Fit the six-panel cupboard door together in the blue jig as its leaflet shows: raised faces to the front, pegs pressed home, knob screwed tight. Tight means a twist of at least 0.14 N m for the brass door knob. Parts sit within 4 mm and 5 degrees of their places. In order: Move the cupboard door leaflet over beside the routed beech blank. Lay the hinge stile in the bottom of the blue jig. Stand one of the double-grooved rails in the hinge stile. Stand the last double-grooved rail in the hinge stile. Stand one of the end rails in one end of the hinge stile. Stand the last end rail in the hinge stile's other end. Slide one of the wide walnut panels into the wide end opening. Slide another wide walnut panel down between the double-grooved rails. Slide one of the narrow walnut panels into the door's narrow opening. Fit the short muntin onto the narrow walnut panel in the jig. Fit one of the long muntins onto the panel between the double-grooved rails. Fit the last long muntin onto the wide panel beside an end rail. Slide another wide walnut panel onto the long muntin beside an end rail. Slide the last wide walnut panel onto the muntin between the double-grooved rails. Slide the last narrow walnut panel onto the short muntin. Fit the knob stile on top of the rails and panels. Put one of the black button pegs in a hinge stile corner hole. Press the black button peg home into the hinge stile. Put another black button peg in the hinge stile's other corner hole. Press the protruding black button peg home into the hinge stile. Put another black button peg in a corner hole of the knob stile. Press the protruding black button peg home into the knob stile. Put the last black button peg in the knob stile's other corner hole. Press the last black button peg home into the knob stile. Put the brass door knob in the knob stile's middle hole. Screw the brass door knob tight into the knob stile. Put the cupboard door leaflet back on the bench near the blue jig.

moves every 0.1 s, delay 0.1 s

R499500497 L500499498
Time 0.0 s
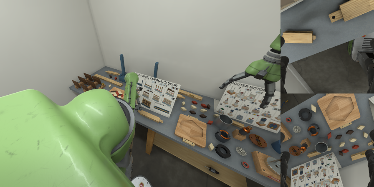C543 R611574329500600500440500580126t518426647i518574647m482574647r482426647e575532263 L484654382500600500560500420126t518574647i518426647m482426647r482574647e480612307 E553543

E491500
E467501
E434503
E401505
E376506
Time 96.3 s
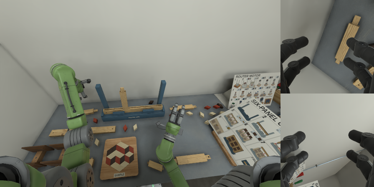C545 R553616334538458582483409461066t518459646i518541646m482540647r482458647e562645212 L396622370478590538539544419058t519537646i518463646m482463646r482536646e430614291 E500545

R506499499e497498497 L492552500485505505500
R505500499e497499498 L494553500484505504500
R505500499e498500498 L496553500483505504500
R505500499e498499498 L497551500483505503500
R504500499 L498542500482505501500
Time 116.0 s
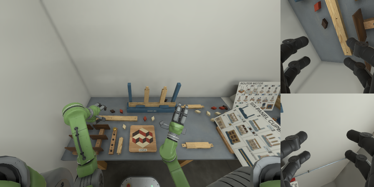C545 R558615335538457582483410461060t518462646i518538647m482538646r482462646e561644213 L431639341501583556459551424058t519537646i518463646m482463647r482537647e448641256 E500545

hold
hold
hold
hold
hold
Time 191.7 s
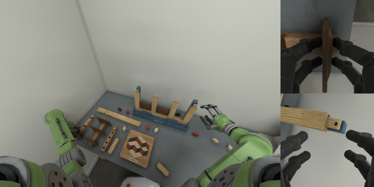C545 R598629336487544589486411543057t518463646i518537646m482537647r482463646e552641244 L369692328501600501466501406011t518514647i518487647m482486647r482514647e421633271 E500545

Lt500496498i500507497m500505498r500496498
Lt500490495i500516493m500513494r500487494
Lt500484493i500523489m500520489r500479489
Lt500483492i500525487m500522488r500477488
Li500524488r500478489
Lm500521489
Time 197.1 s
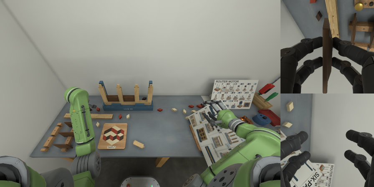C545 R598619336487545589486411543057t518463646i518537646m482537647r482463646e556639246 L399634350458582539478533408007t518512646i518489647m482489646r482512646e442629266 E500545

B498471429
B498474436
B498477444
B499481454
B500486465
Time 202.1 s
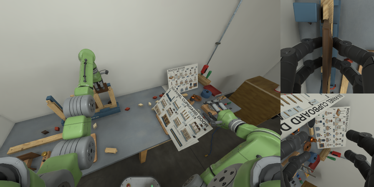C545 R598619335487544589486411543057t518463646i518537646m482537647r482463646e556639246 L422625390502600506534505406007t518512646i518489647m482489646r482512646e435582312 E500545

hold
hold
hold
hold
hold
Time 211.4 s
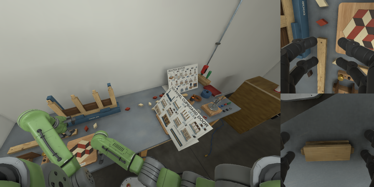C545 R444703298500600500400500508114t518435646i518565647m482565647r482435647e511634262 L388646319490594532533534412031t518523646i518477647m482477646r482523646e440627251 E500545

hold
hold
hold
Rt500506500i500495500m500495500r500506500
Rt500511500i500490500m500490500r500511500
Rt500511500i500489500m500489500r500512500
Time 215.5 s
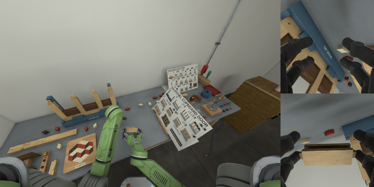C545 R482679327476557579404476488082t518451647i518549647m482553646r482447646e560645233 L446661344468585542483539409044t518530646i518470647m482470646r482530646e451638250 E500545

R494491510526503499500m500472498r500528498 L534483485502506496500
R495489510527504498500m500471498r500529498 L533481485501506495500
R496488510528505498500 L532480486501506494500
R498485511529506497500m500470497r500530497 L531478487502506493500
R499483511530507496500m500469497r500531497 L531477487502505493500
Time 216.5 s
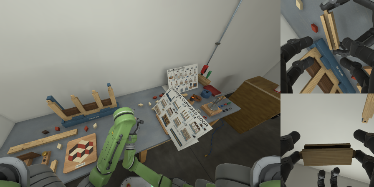C545 R481660340497462592400498496082t518451647i518549647m482553646r482447646e543651245 L480639332495585553474550417044t518530646i518470647m482470646r482530646e452631245 E500545

R502490504507503499500m500465496r500535496e493498506 L507495499501501497500e502503504
R502497500502501500500m500464496e495496503
Rr500536496e497496501
Rm500463495r500537495
R500500499m500462495
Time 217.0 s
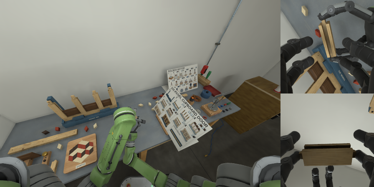C545 R482657342500453588400500500082t518451647i518549647m482553646r482447646e538651249 L483638332499584554475552418044t518530646i518470647m482470646r482530646e452632246 E500545

Rm500461495r500538495
L500501500
Rm500460494r500539494 L501510505500501500500
L502519510501502500500
Rm500459494r500540494 L502521512
L501519511
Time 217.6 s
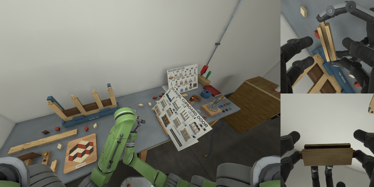C545 R482657342500453588400500500082t518451647i518549647m482553646r482447646e538651249 L483643335500584554474552419044t518530646i518470647m482470646r482530646e452634246 E500545

Rm500458494 L500517510
Rr500541494 L500516509501500500500
Rm500457494 L501509505
Rr500542494
hold
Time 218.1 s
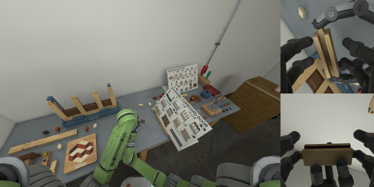C545 R482657342500453588400500500082t518451647i518549647m482553646r482447646e538651249 L483651340500584554473553419044t518530646i518470647m482470646r482530646e452637247 E500545

Rr500543494
Lt500498500i500503500m500503500r500498500
Rm500456493r500543493 Lt500496500i500505500m500505500r500496500
Lt500495500i500505500r500496500
Lt500496500i500505500m500505500r500496500
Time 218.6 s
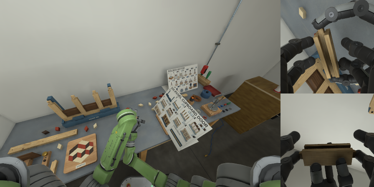C545 R482657342500453588400500500082t518451647i518549647m482553646r482447646e538651249 L483651340500584555473553419039t518528646i518473647m482473646r482528646e452637247 E500545

Lt500496500i500505500m500505500r500496500
Lt500496500i500505500r500496500
Lt500496500i500505500m500505500r500496500
Lt500496500i500500499m500505500r500501500
Lt500496500i500500499
Lt500496500m500505500
Lt500496500m500505500
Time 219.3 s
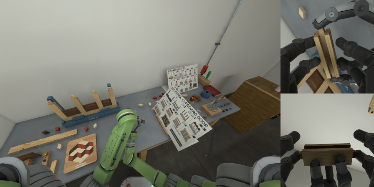C545 R482657342500453588400500500082t518451647i518549647m482553646r482447646e538651249 L483651340500584555473553419027t518519646i518477646m482482646r482525647e452637247 E500545

Lt500496500i500499500
Lt500496500m500505500
Lt500496500m500505500
Lt500498500m500502500
Lt500491496i500514496m500513494r500486496
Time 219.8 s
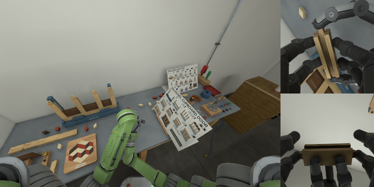C545 R482657342500453588400500500082t518451647i518549647m482553646r482447646e538651249 L483651340500584555473553419022t518514647i518476646m482487647r482526646e452637247 E500545

Lt500482491i500528489m500527485r500472489
Lt500475485i500537481m500536476r500463482
Lt500476486i500535482m500535477
Li500534483
Lr500466483
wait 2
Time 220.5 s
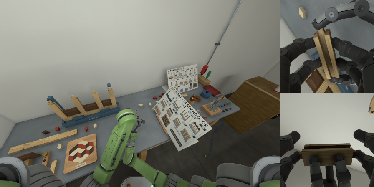C545 R482657342500453588400500500082t518451647i518549647m482553646r482447646e538651249 L483651340500584555474553419017t519512645i518479645m482489646r482522645e452637247 E500545

Rt500493500i500508500m500463497r500537497
Rt500487500i500513500m500469501r500531501
Rt500488500i500513500m500471502r500529502
Rm500473502r500527502
Rm500475501r500525501
Rm500477501r500523501
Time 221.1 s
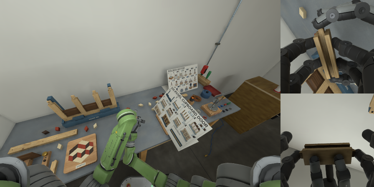C545 R482657342500453588400500500109t518438647i518563647m482553649r482447649e538651249 L483651341500584555474553419017t519512645i518479645m482489646r482521645e452637247 E500545

Rm500479501r500521501
Rm500481500r500519501
Rm500483500r500518501
Rm500485500r500516501
Rm500487500r500514501
Rm500488500r500512501
Rm500490500r500510501
R500499500m500492500r500508500
Rm500494500r500507500
R500503493m500496500r500505500 L500497503e503501505
R500509482m500497500r500503500e502502498 L500492511e507500514
R507508476499503503500m500499500r500502500e505501493 L499485518500499500500
R518499478496509510500m500509499r500492499 L495479519500497500500
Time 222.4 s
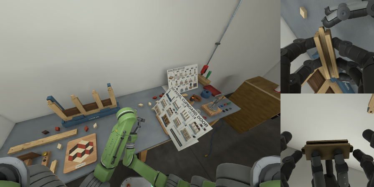C545 R482659339500453588400500500109t518438647i518563647m482551648r482449649e539651248 L483650343500584555473553419017t519512645i518480645m482489646r482521645e453637250 E500545

R530489484494513514500m500511498r500489498 L491472518500496500500
R540479490493514515500r500490498 L486466516499496500500
R546474493494513515500m500505499 L482463514499496500500
R549473495495513514500 L480463513500496500500
R549472496495513513500 L479465514500496500500
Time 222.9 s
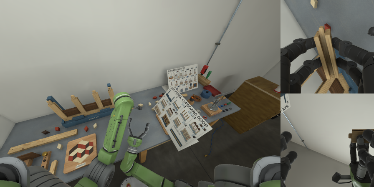C545 R499653332527465590404479520109t518437647i518563647m482561647r482438647e547651242 L477635352497585553479552417017t519512645i518480645m482489646r482521645e457629262 E500545

R548472497495512512500 L477465515500496500500
R548472497495512512500 L475467516499496500500
R548472497495512512500 L473469516499496500500
R548471496495513513500 L471472517500496500500
R548471496495513513500 L470476519500496501500
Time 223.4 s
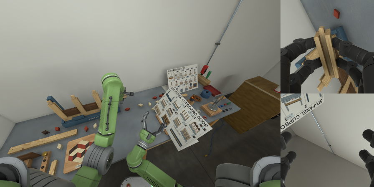C545 R525640330551483585417462542109t518437647i518563647m482563647r482438647e557649236 L464618361494585552485550415017t519512645i518480645m482489646r482521645e456617274 E500545

R548472496495512513500 L468482520500495501500e491485525
R549472496495513513500 L465488521500494500500e489489524
R549472496495513513500 L464497522500494500500e487493521
R549471496494513513500 L465505523500495500500e487498519
R549472495494513513500 L466513522500495500500
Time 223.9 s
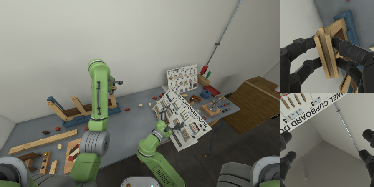C545 R550627329569505572439451562109t518437647i518563647m482563647r482438647e558646231 L446611373489586550493549413017t519512645i518480645m482489646r482521645e451611286 E500545

R549471495494513514500e476508520 L468519521500495500500e493503508
R549471494494513514500e483508518 L470524519500495501500e489509511
R549471494495513513500e478500539 L473526518500495501500e494509508
R546473495495512511500e487498527 L478524517500495500500e492509509
R539478496496509509500e490493542 L484523514500495500500e496507506
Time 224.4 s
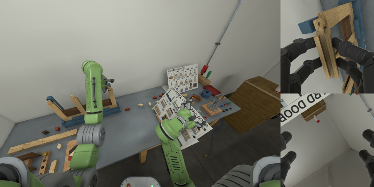C545 R577612326579531553468447578109t518437647i518563647m482563647r482438647e549645240 L429620384485587547501548412017t519512645i518480645m482489646r482521645e445611293 E500545

R528483496497507507500e495496528 L490514509e497506505
R514491497e498498519 L496508502
Re500499506 L500500499501499500500
hold
hold
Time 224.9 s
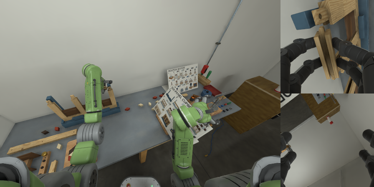C545 R588606325580540544480448583109t518437647i518563647m482563647r482438647e546642252 L424627388483587546505547412017t519512645i518480645m482489646r482521645e443613294 E500545

hold
R500500499
L501500500
R500500499
hold
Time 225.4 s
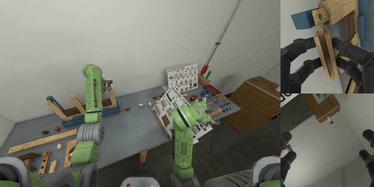C545 R588606325580540544480448583109t518437647i518563647m482563647r482438647e546643252 L424627388483587546506547412017t519512645i518480645m482489646r482521645e443613295 E500545

hold
L498504502498500503500
L496509507496499506500
R500500499 L497510507497499505500
L499508504498500503500
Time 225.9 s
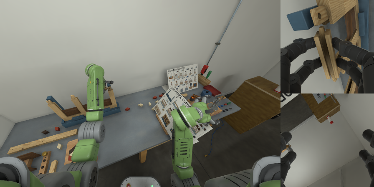C545 R588606325580540544480448583109t518437647i518563647m482563647r482438647e546643252 L423630391478588542504544410017t519512645i518480645m482489646r482521645e444613297 E500545

L501506501500500501500
L503503499
L502502498502500497500
L500501498502500495500
L499502498502500495500
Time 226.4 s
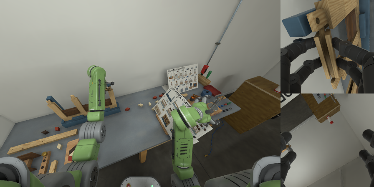C545 R588606325580540544480448583109t518437647i518563647m482563647r482438647e546643252 L424633391479588543505545411017t519512645i518480645m482489646r482521645e444614297 E500545

L499503499502500496500
L499504498501500497500
L500505496i501534483m501535477r501467484
L501504495499500499500
L501503496497500499500
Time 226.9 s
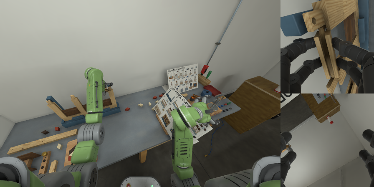C545 R588606325580540544480448583109t518437647i518563647m482563647r482438647e546643252 L423635391484588544507546411016t519512645i518480645m482489646r482521645e442615295 E500545

L500501498494500498500
L499501500491500497500
L499501502488500496500
L500501502486500495500
L499501502486500494500
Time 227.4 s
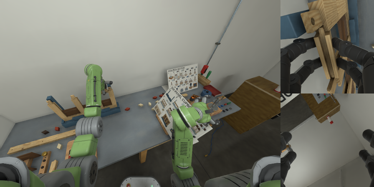C545 R588606325580540544480448583109t518437647i518563647m482563647r482438647e546643252 L423636391489595530509531405016t519512645i518480645m482489646r482521645e441609301 E500545

L499501502486500495500
L499500502487500495500
L499499501489500496500
L499501500493500497500
L500503499
